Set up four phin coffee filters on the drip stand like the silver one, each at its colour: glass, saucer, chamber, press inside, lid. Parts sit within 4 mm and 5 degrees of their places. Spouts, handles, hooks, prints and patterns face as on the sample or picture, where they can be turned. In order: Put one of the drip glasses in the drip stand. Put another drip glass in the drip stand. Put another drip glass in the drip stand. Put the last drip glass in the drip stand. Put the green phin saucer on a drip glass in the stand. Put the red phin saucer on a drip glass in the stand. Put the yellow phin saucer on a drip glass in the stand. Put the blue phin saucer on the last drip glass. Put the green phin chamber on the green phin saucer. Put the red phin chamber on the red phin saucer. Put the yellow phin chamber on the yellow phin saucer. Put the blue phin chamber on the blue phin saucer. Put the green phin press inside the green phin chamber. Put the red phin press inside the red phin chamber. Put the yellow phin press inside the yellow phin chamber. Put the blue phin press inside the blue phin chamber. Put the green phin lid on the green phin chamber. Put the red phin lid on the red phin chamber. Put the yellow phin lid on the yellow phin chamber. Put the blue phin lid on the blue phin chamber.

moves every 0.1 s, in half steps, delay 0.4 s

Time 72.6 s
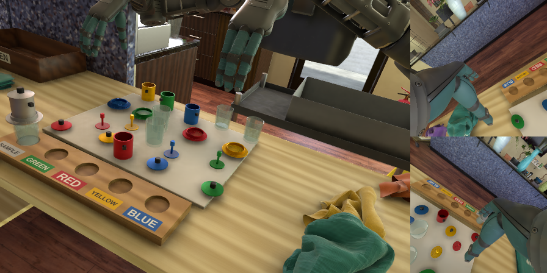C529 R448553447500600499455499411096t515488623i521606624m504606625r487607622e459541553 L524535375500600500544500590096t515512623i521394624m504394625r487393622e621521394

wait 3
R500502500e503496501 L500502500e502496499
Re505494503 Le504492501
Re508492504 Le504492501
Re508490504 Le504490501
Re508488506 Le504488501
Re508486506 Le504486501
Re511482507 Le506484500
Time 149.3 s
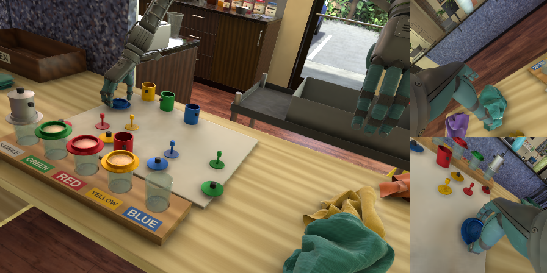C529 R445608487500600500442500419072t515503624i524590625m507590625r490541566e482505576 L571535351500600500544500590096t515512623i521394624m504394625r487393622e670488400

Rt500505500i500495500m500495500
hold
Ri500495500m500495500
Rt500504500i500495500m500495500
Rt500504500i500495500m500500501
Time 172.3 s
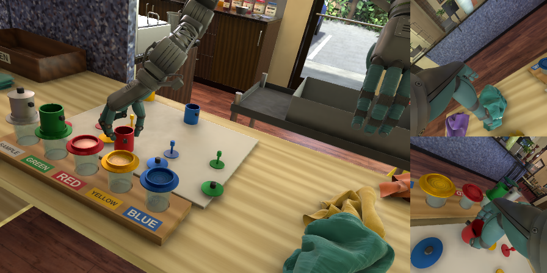C529 R466594414500600500411500454043t516516624i524574625m506574625r490541560e500537516 L571535351500600500544500590096t515512623i521394624m504394625r487393622e670488400

R481452468500468500500r500501498
R479456463500466500500
R475460462502468499500
R474466458499468498500
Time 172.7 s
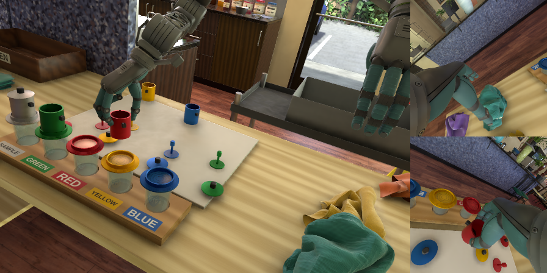C529 R464582410500600500423500437043t516516624i524574625m506574625r490541558e493533517 L571535352500600500544500590096t515512623i521394624m504394625r487393622e670488400

R470472453499468498500
R469480451500470500500
R469494451500472500500
R472508454500474500500
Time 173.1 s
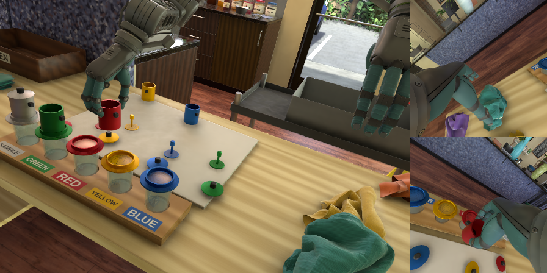C529 R459574402500600500441500419043t516516624i524574625m506574625r490542556e486528512 L571535351500600500544500590096t515512623i521394624m504394625r487393622e670488400

R479522467498478501500
R488530483498484501500
R496526495
R499514498
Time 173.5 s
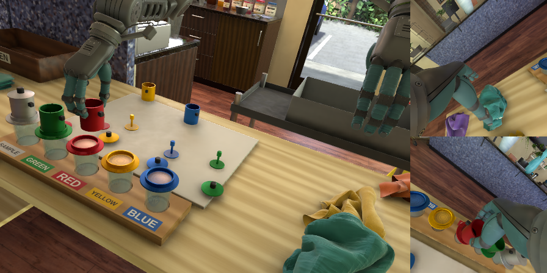C529 R452572391500600501459501409043t516516624i524574625m506574625r490542556e482522502 L571535351500600500544500590096t515512623i521394624m504394625r487393622e670488400

hold
Rt499515498i500492499r500501500
hold
hold
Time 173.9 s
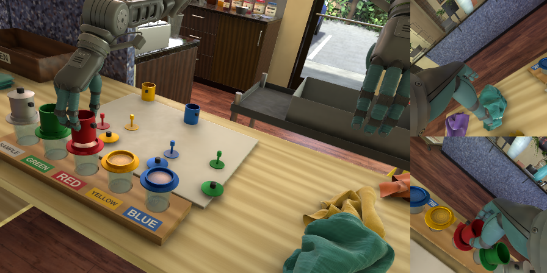C529 R451577389500600500466500406043t516516624i524574625m506574625r490542556e482521499 L571535351500600500544500590096t515512623i521394624m504394625r487393622e670488400

hold
R503504501500498500500t502516498i499493499
R503510503
R503512503500498500500
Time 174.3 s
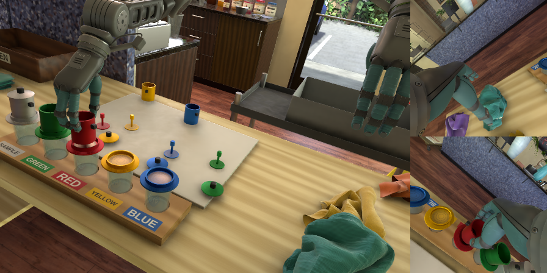C529 R451577389500600500466500406043t514516624i525573626m506574625r490543556e482521499 L571535351500600500544500590096t515512623i521394624m504394625r487393622e670488400

R503512501
R500510500
R500508500
R500506500
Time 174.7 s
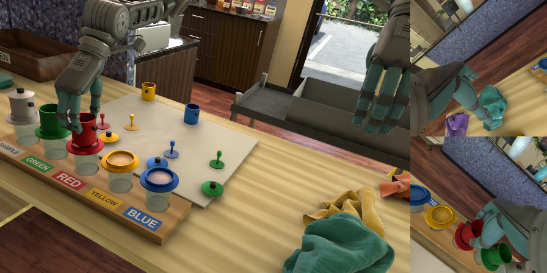C529 R451579389500600500467500406043t515516624i525574626m506574625r490543556e483521499 L571535351500600500544500590096t515512623i521394624m504394625r487393622e670488400

R500504500
hold
hold
R500502500t501508499i499496499m500496499
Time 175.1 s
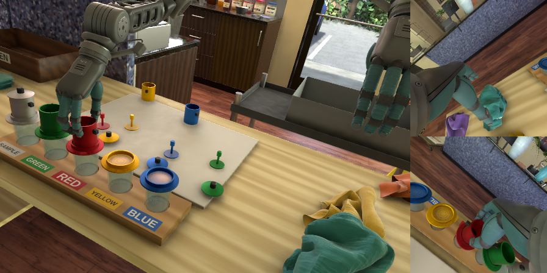C529 R451581389500600500467500405043t515516624i525574626m506574625r490543556e483521499 L571535351500600500544500590096t515512623i521394624m504394625r487393622e670488400

Rt499500500i500499500m500499500
Rt500498500i500502500m500502500
Rt500496500i500505500m500505500
Rt500491500i500513500m500512500r500499502
Rt500491500i500512500m500511500r500498506
Rt500496500i499507500m500507500r500497507
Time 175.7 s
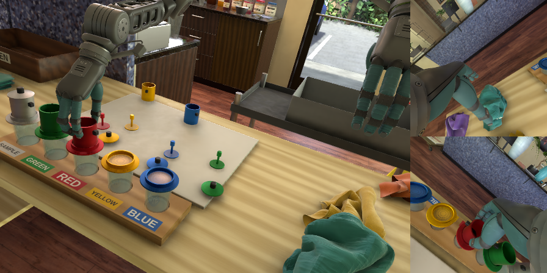C529 R451581389500600500467500405046t515513625i525574626m506575625r490543556e483521499 L571535351500600500544500590096t515512623i521394624m504394625r487393622e670488400

Rr500498506
R500490500r500499504
R500472500t500501500r500500503
R501456515500504500500
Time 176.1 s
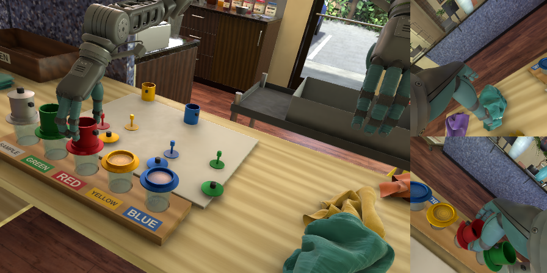C529 R451581389500600500467500405066t515505625i524587626m506587625r490541561e483521499 L571535351500600500544500590096t515512623i521394624m504394625r487393622e670488400

R504448539500510500500
R508458569502516499500
R510478589502522499500
R512494599500524500500e493514599
